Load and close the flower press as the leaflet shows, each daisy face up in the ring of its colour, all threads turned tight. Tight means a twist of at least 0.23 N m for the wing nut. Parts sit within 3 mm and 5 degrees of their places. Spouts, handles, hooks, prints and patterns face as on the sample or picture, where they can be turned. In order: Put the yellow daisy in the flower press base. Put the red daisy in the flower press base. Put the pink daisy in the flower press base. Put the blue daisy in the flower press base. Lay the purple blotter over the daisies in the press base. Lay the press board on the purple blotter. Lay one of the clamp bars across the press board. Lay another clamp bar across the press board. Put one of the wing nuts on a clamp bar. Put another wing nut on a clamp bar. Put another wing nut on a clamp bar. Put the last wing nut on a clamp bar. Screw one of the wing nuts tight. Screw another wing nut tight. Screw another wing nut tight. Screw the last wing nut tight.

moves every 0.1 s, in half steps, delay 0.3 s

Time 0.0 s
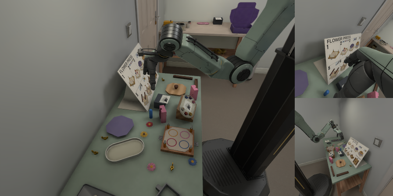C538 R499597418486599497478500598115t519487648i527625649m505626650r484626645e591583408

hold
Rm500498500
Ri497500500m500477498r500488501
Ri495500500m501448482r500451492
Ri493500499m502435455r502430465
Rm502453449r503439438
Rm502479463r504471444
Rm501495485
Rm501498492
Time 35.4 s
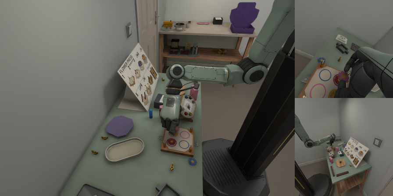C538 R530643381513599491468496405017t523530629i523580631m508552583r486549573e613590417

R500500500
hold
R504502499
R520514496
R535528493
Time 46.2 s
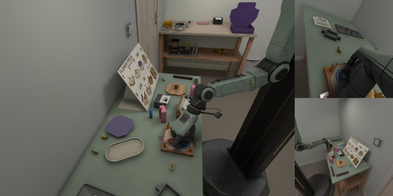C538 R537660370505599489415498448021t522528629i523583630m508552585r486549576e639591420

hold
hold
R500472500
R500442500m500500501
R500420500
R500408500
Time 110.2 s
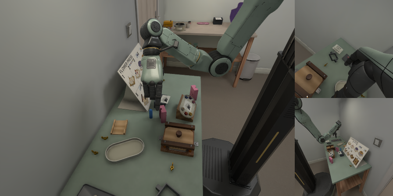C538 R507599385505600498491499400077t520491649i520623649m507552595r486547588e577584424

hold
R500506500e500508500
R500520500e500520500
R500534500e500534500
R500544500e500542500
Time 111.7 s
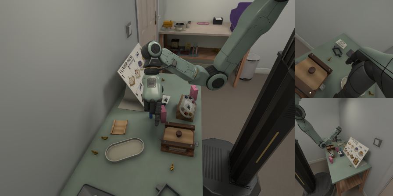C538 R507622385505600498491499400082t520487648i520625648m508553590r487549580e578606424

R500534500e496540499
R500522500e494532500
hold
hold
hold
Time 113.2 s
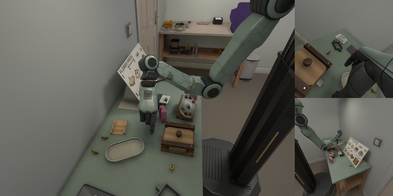C538 R500634383500600498490498401058t520505649i520611650m508553590r487549580e574616423

R452508485500502513500t500510500i500490500
R452508485499504515500t500509500i500489500
R454508485498504512500t500508500i500489500
R454508485498504512500t500509500i500489500
R452508485500504513500t499509500i500489500
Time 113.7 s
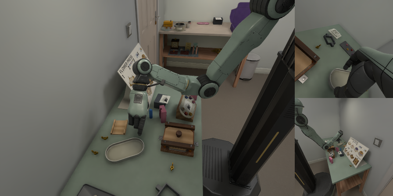C538 R486636379490599497487496401033t520521649i520595650m508553590r487549580e569613422

R452508485500504513500t500510500i501489500
R452508485500504513500t500510500i500493500
R452508485500504511500t500504500i500493500
R454508485500504511500t500504500i500495500
R452508485502504511500t500504498i501492498m500500499
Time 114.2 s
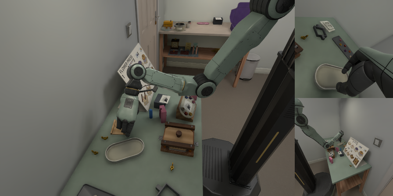C538 R472638374480598497484494401012t520535649i521579651m508552590r487549580e564610420

R452508485503504510500t500501500i500498500m500500501
R452508485501504509500t499500500m500500501
R452508485501504509500t500499501
R452508485501504509500i500501500
R452508485502504507500m500500499
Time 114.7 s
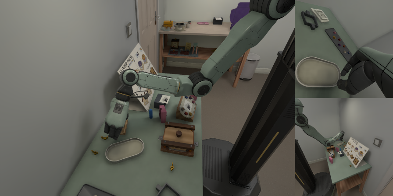C538 R458641370472596499481494402005t520538649i521573650m508552590r487549580e557606417

R452508485502504507500
R452508485502504507500
R454508485502504507500
R458506487502504505500
R464506487502502505500
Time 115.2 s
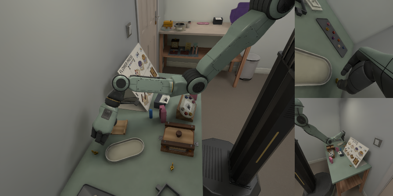C538 R445643366466594502478494403006t520538649i521574650m508553589r487549580e549599414

R468504488501502504500
R473504492501502503500
R484502496
hold
R500498500499500502500
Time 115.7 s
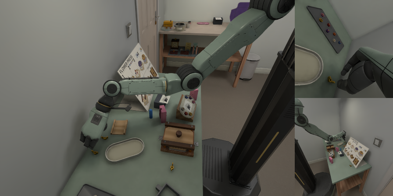C538 R435645363463593505476495403006t520538649i521574650m508553589r487549580e542592411

R500498500
R498504499
R489526500
R482546502
R484552503
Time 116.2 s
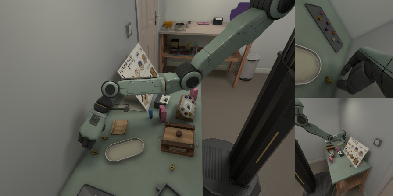C538 R434645363463593505476495403006t520538649i521574650m508553589r487549580e542591411

R491546501
R497536501
R500524500
R500514500
hold
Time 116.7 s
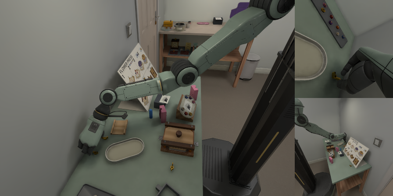C538 R431657363463593505476495403006t520539649i521574650m508553589r487549580e537585410

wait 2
Rt500503500i500498500
Rt500506500i501494500
hold
Rt500506500i501494500
Rt500505500i501494500
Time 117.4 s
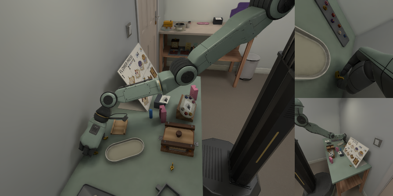C538 R431659363462593505476495403004t520540649i521573650m508553589r487549580e536584410

Rt500505500i501494500
Rt500502499i500497499
Rt500506497i500494497m500500498r500500498
Rt501508496i501492496m500500496r500500496
Rt501511497i501496498
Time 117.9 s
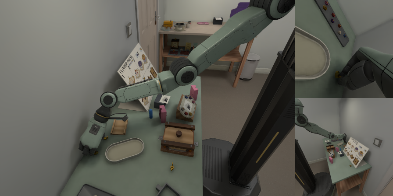C538 R431659363462593505476495403000t520546650i522566651m508552589r487549580e536584410

Rm500500496r500500496
R500496500t501508498m500500496r500500497
R502480501t501506498i501492497m500500496r500500497
R506466502m500500496r500501497
R521466508499498502500
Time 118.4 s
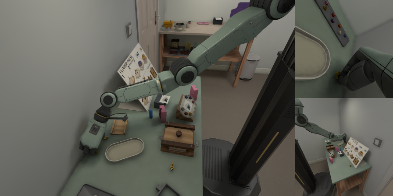C538 R431659363463593505476495403000t519548648i522566651m508553584r487549575e536584410

R536474513499496504500m500500496r500501497
R544480518497496501500
R548480520497496501500t502507498m500501497r500501497
R558482521497494503500
R568486525497492503500
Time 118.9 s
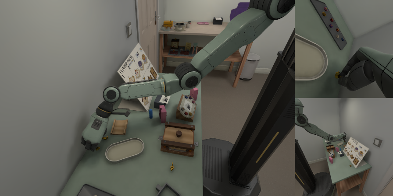C538 R436651365461592503478494403000t519547648i522565650m508553579r487550570e546596413

R577486528497490503500m500501499r499501499
R586484531497490503500
R594486534497488503500
R598488536497488503500
R598488536500488500500
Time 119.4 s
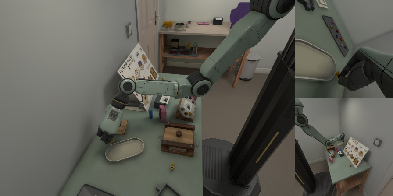C538 R454646371458591498484490402000t519547648i522565650m508554576r486551568e564611419

R596488535501488498500
R593488536501490498500
R594488534501490496500
R596488535504492495500
R595488532505492493500
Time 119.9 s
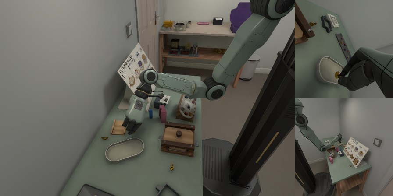C538 R480642381456589492495489401000t519547648i522565650m508555576r486552567e585620425

R595488532506492494500
R592488534506494494500
R585490531505494493500
R568492525505496493500
R543494516504498495500
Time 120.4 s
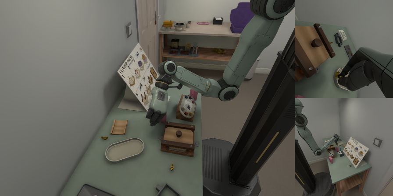C538 R506639390459591492502492400000t519547648i522565650m508555576r486552567e604624428

R519498507
hold
hold
hold
R499512502494500504500
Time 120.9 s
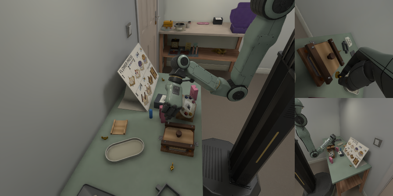C538 R520637395462592494504495400000t519547648i522565650m508555576r486552567e610625428

R501524504488500509500
R501526504489500507500
R501522503492500504500
R500522500497500503500
R500520500
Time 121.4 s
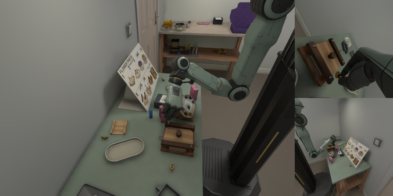C538 R519640395459591489505490401000t519547648i522565650m508555576r486552567e615625428

R500512500
hold
hold
Rt501503499i501496499
Rt500499500i500499500
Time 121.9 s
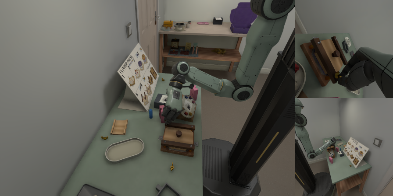C538 R519644395457590487505488401000t519547648i522565650m508555576r486552567e618625428

Ri500501500
Rt500499500
Rt500499500i500501500
Ri500501500
Rt500495500i499506500m500500501r500500501
R500500500t501494500i499507499m500501504r500498505
Rt500495500m500498508r501497508
Rt500498500i499502500m500498509r501497508
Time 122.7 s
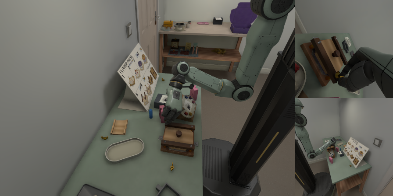C538 R519645395458590487505488401000t519545649i522567650m508555576r486552567e618625428

Ri500500501m500498507r501499507
Rm500500503
Rm500500503r500500503
hold
Rm500500502
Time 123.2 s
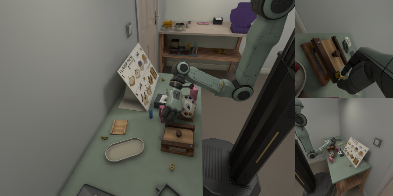C538 R519645395458590487505488401004t519540649i521573650m508552586r487548578e618625428

R501490498m500500502
R499470496500502500500
R498464487501510498500
R499472474500522494500
R500482466500530494500
R500490464500534494500
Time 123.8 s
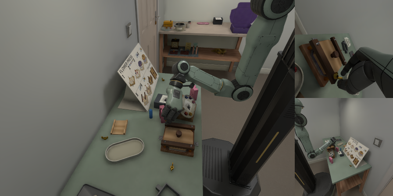C538 R519640395457590488503488401004t519540649i521573651m508552590r487548580e616625428

R500494464499538491500
R500494466496538492500
R500496466496538492500
R501498468496538492500
R501498468496536492500
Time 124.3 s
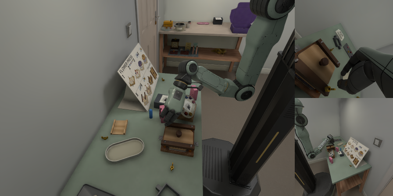C538 R519637386463593501471489405004t519540649i521573651m508552590r487548580e620625429

R500500470496536494500
R500500470496538494500
R502500471496538492500
R500500470494536494500
R500502472494536494500
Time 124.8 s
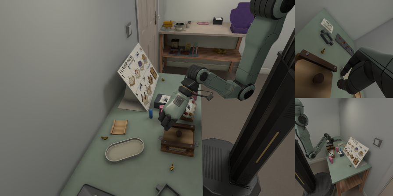C538 R519637378472595509439490421004t519540649i521573651m508552590r487548580e619625430

R501500473494538494500
R501500473493538495500
R502502471493536495500
R502502471493536495500
R504504472493538495500
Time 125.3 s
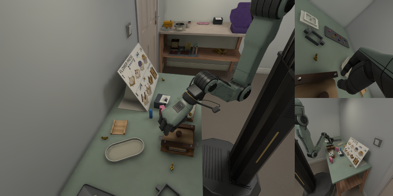C538 R520637370482598513415491448004t519540649i521573651m508552590r487548580e614625427

R504504472493538495500
R505506470492536497500
R503506469491536497500
R503506469491536497500
R503510467492536497500
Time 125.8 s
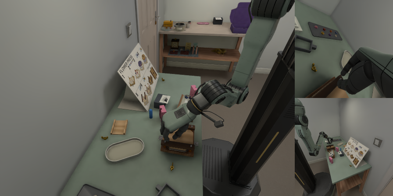C538 R521638362491599511402493482004t519540649i521573651m508552590r487548580e607624420

R505514468492538499500
R505518468491538501500
R505520470492532499500
R503518474494526500500
R502512484496518501500
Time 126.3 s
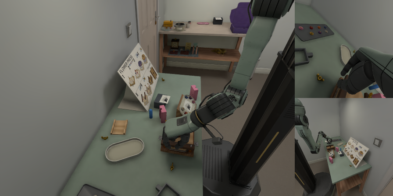C538 R523641353495600505402494518004t519540649i521573651m508552590r487548580e602622410

hold
hold
hold
hold
R496526494t500499500i500501500
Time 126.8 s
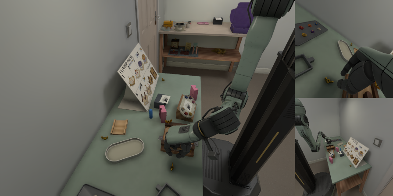C538 R523644348495600502407495535004t519540649i521573651m508552590r487548580e601621407

R493552489
R495558492
R498548495
R499536497
R498526499
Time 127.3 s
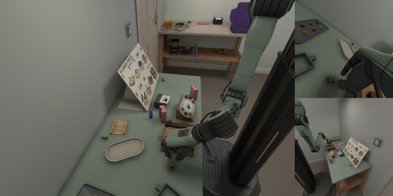C538 R522652347495600502406495535005t519539649i521573650m508553590r487548580e601622407

R500514500
hold
R500498500
hold
hold
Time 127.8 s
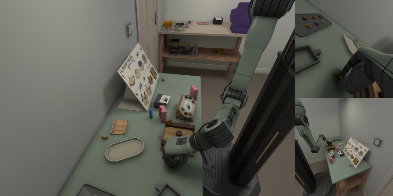C538 R522659346495600502406495535005t519539649i521573651m508553590r487548580e602622408

hold
Rt500503500i500495500
Rt500505500i500494500
Ri500494500
Rt500504500i501493500
Rt500504500i501494500
Rt500504500
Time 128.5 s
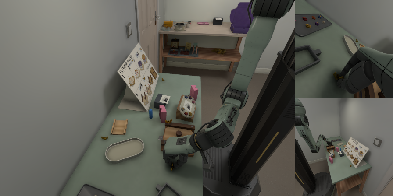C538 R522659346495600501406495535000t519543649i522568651m508553590r487548580e602622408

Rt500501500i500496499
Rt501504498i501493498m500500498r500500499
Rt501507497i502490497m500499496r500500496
hold
Rt501509497m500500496r500500496
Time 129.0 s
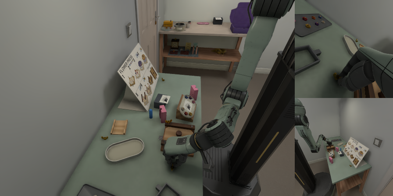C538 R522659346495600501406495535000t519544649i522564651m508553590r487548580e602622408

R499490502t501508498m500500496r500500497
R499470502m500500496r500500497
R494448517502496501500m500500496r500500497
R487434546502492501500t501508498m500500496r500501497
R480434572501490498500
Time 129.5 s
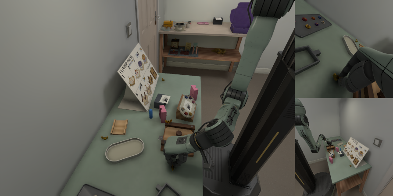C538 R522656346495600501406495535000t519545648i523563651m508552583r487548574e602622408

R477440585501488498500m500500496r500501497
R479452582500488500500
R482462568500490500500
R486476544m500502499r500502498
R493490519
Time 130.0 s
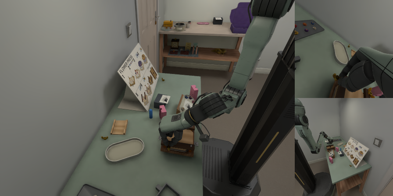C538 R517640365495600501403495525000t519545649i523563651m508552577r487549569e603623416

R499498502502500501500
hold
hold
R502514501502500507500
R501526503505500510500
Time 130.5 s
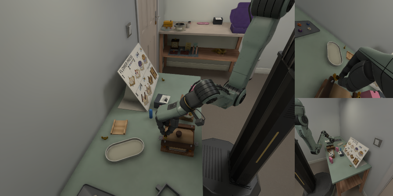C538 R515636370495600502403495523000t519545649i523563651m508554576r487551567e603623417

R501526503504500508500
R500520500501500504500
R500520500
R500518500t502508498
R500510500
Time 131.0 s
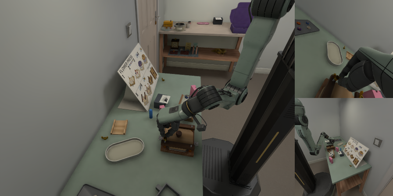C538 R515642371490599504403489523000t519545649i523563651m508554576r487551567e607624420

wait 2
Rt501504499i500496499
Rt499500500i500499500
Rt500499500i500501500
hold
Rt500499500i500501500
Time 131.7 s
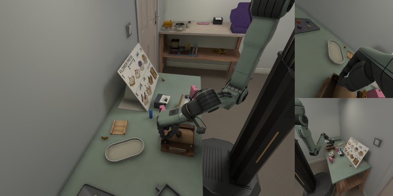C538 R515644371489599503403489523000t519545649i523564651m508554576r487551567e608624421

Rt501499500i500502500
Rt500495500i499508500m500500501r500500501
Rt500492499i498514498m500499506r500498506
Rt500494500i498514498m500498509
Rt501498500i499506500m500499508r500499506
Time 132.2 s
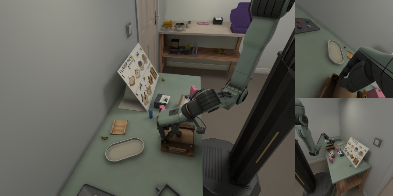C538 R515644371490599503403489523000t519542649i523565651m508554576r487551567e608624421

Rt501502500i500499501m500501505r500499506
Rt500503500i500496501m500500503r500499506
Rm500500503
hold
Rt500501500m500500502
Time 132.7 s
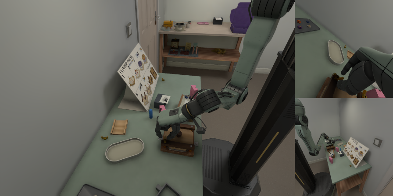C538 R515644371490599504403489523006t520538649i521574650m508553586r487549577e608624421

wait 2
R496480501
R489464502497504501500
R471466509493514502500
R455478513489524502500
R446488514486532503500
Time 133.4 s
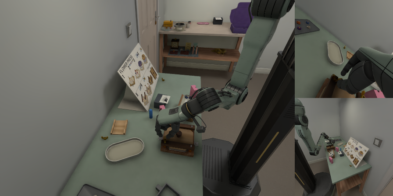C538 R514640371489599503404489524004t519539649i521573650m508552589r487548579e607624420

R444494514485534505500
R448496513486534508500
R452498515486534510500
R455500513488534510500
R454500511488534509500
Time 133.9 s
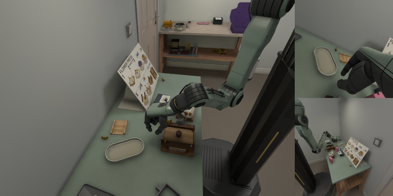C538 R500637374485599494415490551004t519539649i521573650m508552589r487548579e597622414

R456502510488536509500
R456504510490536511500
R457504508491534512500
R457504508491534512500
R455504507491534512500
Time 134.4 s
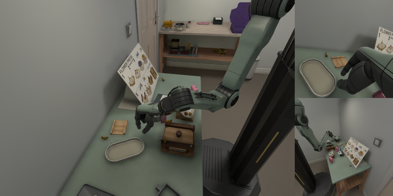C538 R487637377473596489437491577004t519539649i521573650m508553589r487548579e589619409

R453506506491534512500
R453508506494534511500
R453512506494536511500
R451514506495536513500
R451518506496534511500
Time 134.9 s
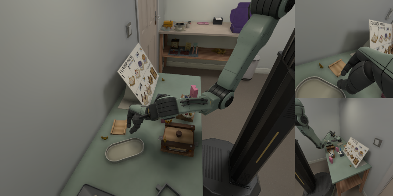C538 R474639379460591493467493594004t519539649i521573650m508552589r487548579e578614403

R451524506497532509500
R452530504497532509500
R456530503498528510500
R464526504499522508500
R480518503499512504500
